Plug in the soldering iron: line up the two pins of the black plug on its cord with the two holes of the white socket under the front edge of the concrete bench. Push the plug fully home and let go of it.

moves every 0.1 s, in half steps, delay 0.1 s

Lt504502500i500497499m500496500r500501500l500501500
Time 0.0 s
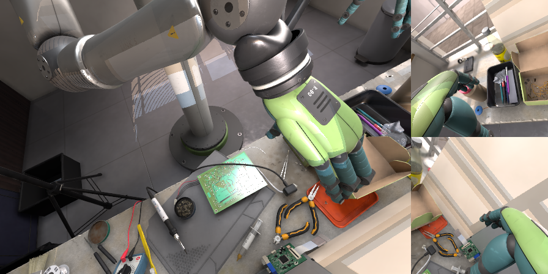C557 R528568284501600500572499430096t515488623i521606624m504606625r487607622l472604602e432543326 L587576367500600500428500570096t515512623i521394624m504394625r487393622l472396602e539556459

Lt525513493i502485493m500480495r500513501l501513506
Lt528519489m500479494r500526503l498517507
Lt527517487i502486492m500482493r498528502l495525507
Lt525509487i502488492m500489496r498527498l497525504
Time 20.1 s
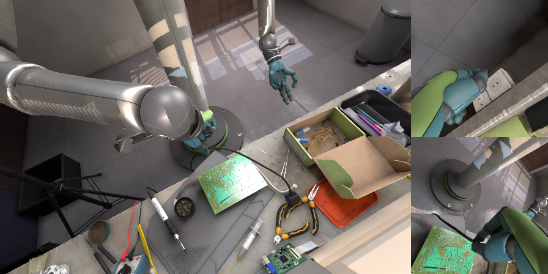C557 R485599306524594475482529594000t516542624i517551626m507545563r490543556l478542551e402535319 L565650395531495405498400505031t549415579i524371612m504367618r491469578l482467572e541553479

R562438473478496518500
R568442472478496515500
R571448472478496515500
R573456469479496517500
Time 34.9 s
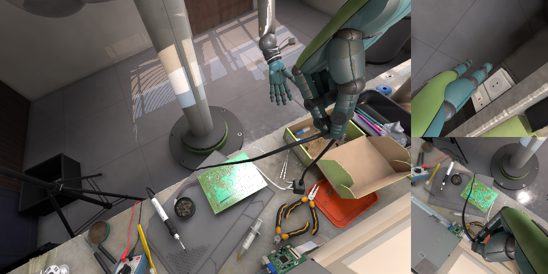C557 R531552284508568427454568557000t516542624i517551626m507545563r490543556l478542551e460507311 L565650395531495405498400505047t569412587i534356596m505343598r477352593l450377582e541553479

hold
hold
hold
hold
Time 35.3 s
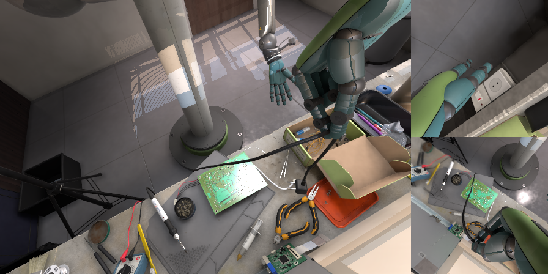C557 R531552284508568427454568557000t516542624i517551626m507545563r490543556l478542551e460507311 L565650395531495405498400505047t569412587i534356596m505343598r477352593l450377582e541553479

hold
hold
hold
hold
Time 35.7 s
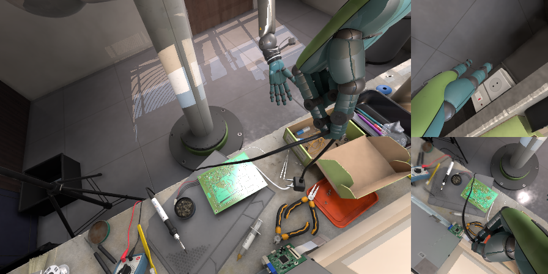C557 R531552284508568427454568557000t516542624i517551626m507545563r490543556l478542551e460507311 L565650395531495405498400505047t569412587i534356596m505343598r477352593l450377582e541553479

hold
hold
hold
hold
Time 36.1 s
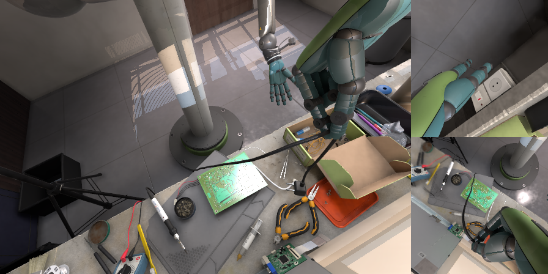C557 R531552284508568427454568557000t516542624i517551626m507545563r490543556l478542551e460507311 L565650395531495405498400505047t569412587i534356596m505343598r477352593l450377582e541553479

hold
hold
hold
hold
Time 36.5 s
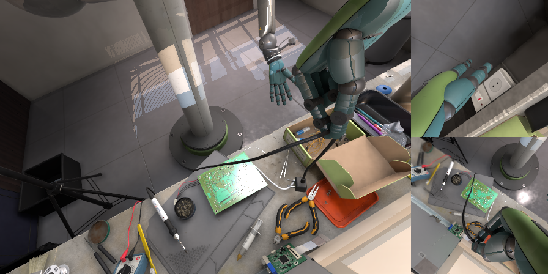C557 R531552284508568427454568557000t516542624i517551626m507545563r490543556l478542551e460507311 L565650395531495405498400505047t569412587i534356595m505343598r477352593l450377582e541553479

hold
hold
hold
hold
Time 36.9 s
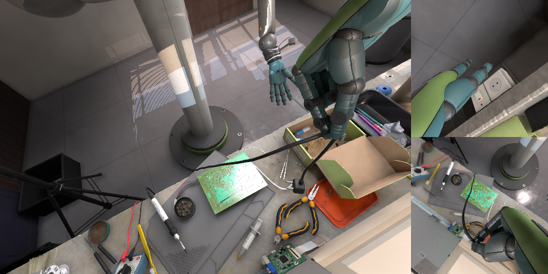C557 R531552284508568427454568557000t516542624i517551626m507545563r490543556l478542551e460507311 L565650395531495405498400505047t569412587i534356595m505343598r477352593l450377582e541553479

hold
hold
hold
hold
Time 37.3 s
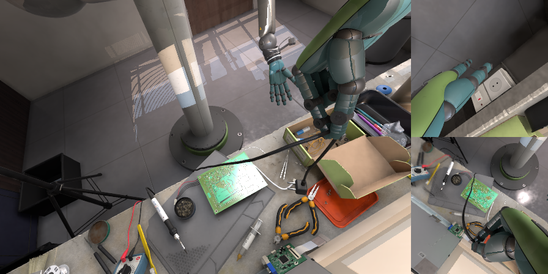C557 R531552284508568427454568557000t516542624i517551626m507545563r490543556l478542551e460507311 L565650395531495405498400505047t569412587i534355595m505343598r477352593l450377582e541553479

hold
hold
hold
hold
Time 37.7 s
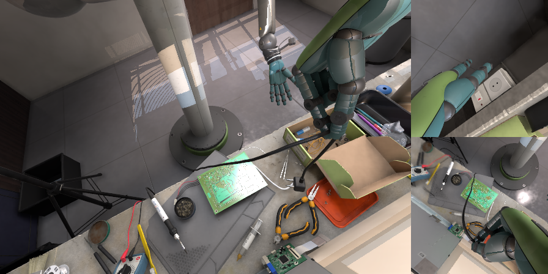C557 R531552284508568427454568557000t516542624i517551626m507545563r490543556l478542551e460507311 L565650395531495405498400505048t569412587i534355595m505343598r477352593l450377582e541553479

hold
hold
hold
hold
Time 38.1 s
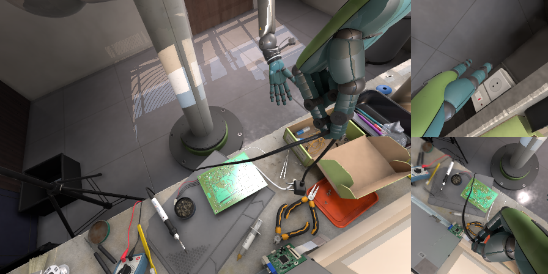C557 R531552284508568427454568557000t516542624i517551626m507545563r490543556l478542551e460507311 L565650395531495405498400505048t569412587i534355595m505343598r477352593l450377582e541553479

hold
hold
hold
hold
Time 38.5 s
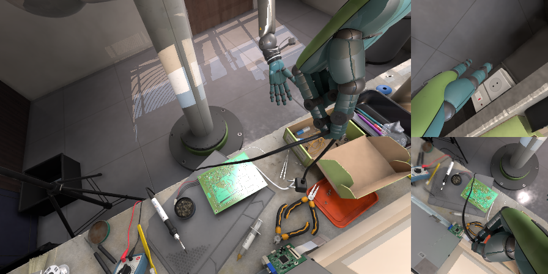C557 R531552284508568427454568557000t516542624i517551626m507545563r490543556l478542551e460507311 L565650395531495405498400505048t569412587i534355595m505343598r477352593l450377582e541553479

hold
hold
hold
hold
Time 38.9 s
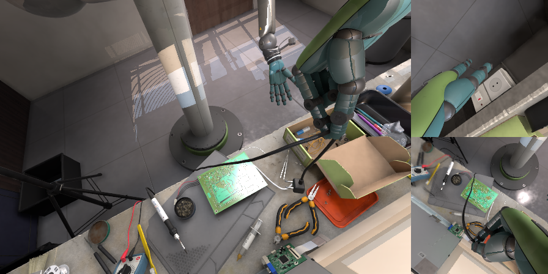C557 R531552284508568427454568557000t516542624i517551626m507545563r490543556l478542551e460507311 L565650395531495405498400505048t569412587i534355595m505343598r477352593l450377582e541553479

hold
hold
hold
hold
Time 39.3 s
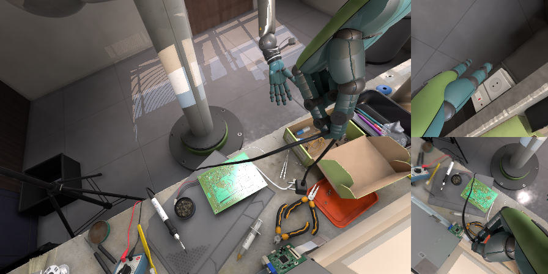C557 R531552284508568427454568557000t516542624i517551626m507545563r490543556l478542551e460507311 L565650395531495405498400505048t569412587i534355595m505343598r477352593l450377582e541553479

hold
hold
hold
hold
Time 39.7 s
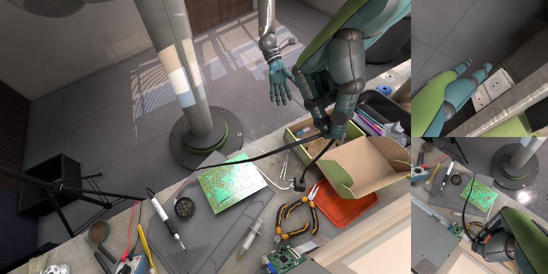C557 R531552284508568427454568557000t516542624i517551626m507545563r490543556l478542551e460507311 L565650395531495405498400505048t569412587i534355595m505343598r477352593l450377582e541553479

hold
hold
hold
hold
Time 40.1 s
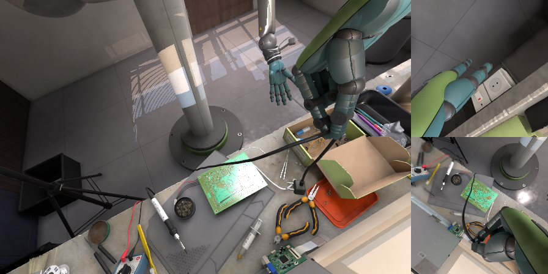C557 R531552284508568427454568557000t516542624i517551626m507545563r490543556l478542551e460507311 L565650395531495405498400505048t569412587i534355595m505343598r477352593l450377582e541553479

R497500508500498500500 Li500502503m500503504r501504505l501504506
R493500515500496500500 L497500500501502498500i499503504m500504505r501505506l502505507
R487498523500492500500e482496488 Ll501504505
R484498530500488500500e475488483 L496498502501504498500m500502502r501504504l501502502
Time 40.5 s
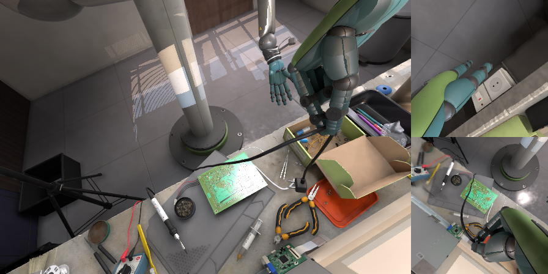C557 R530552286510568427452568556000t516542624i517551626m507545563r490543556l478542551e459508311 L565650395530495405497400504045t569412587i534358598m505347602r477356598l452380587e541553479

R479500537500482500500e471484479 L496496502502504497500i500501501m500503503
R474500546500478500500e466482478 L496498502504504495500r500502502
R471500553500474500500e465476477 L492498504504506495500i500502501
R466500562502470501500e465476477 L490496503502508494500i500502501
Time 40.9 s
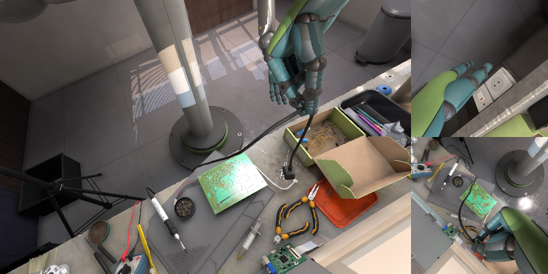C557 R526551295521567429445568548000t516542624i517551626m507545563r490543556l478542551e453505306 L564649395527496404495400502043t569412587i533359600m505350606r478359601l452381588e542552480

R464500571502468501500e468472480 L490494503502508494500i500501501
R462502577502466501500e474480485 L490494503503508492500
R465506582502466501500 L492494504503508492500
R471508584502466501500 L490496503503508492500
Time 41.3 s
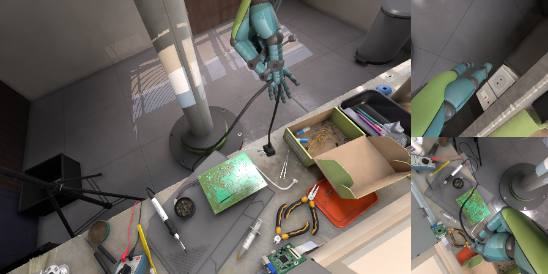C557 R519552312537567436434568533000t516542624i517551626m507545563r490543556l478542551e446499302 L561648396521497402490400501042t569412587i533360601m505350606r478359601l452381588e542551483

R479512585502466501500 L490496503504508495500
R488516583500464500500 L490496503504508495500
R502520578500466500500 L492496504503508492500
R509526576502466501500 L489496504503508492500
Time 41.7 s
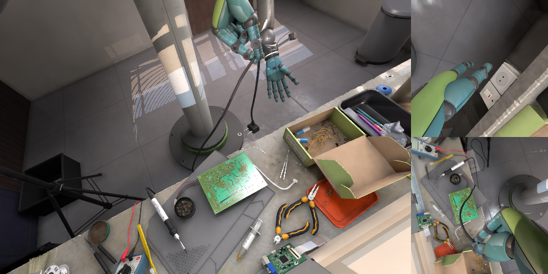C557 R515555330553567448428568514000t516542624i517551626m507545563r490543556l478542551e445502303 L559647396515499401486401499042t569412587i533360601m505350606r478359601l452381588e542551485

R518530573502464501500 L490494503503508492500
R528534568501466498500 L492494501502508494500
R538540568501466498500 L490494503502508494500
R544542563502466501500 L490496503503508492500
